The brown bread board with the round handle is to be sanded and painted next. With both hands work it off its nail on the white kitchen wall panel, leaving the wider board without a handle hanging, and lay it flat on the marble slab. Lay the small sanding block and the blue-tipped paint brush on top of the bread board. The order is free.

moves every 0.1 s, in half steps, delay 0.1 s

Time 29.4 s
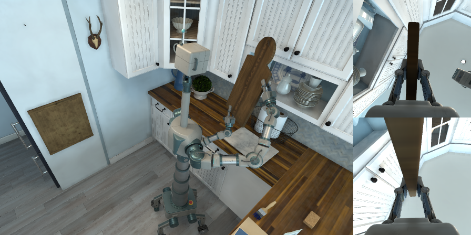C539 R654674557489451586405480477020e629754460 L626761600508411545404480478020e552848580

R494508493501504504500 L490498500501504504500
R492524490502508508500 L480510502502508508500
R490548484501510514500 L467524501501512514500
R489564478502514518500 L460534503502514520500
R490584473503518524500 L454546506503518524500
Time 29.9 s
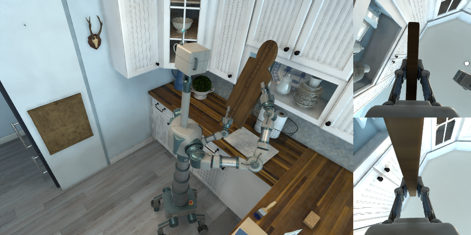C539 R655680555499450586405473483020e628758452 L623765601517412544405474484020e544851581

R488592474501520524500 L453550508504520526500e389516534
R489594476502520526500 L455550512504520528500e388508542
R489592478502520526500 L461546517506520527500e395500545
R490592482502518526500 L466544522506520527500
R491592486500518527500 L471542525506522527500
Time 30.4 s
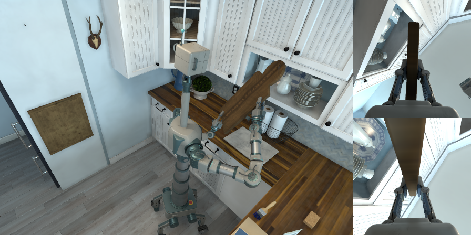C539 R654710546534451581416446503020e619764428 L612781604551421534415447505020e507854591

R492592490502520526500 L477542527505522525500
R494590491502520526500 L482540529505520525500
R496588493503518524500 L489536533506520527500
R497588495503518524500 L495534536506520527500
R500588498503518524500 L504536538505520525500
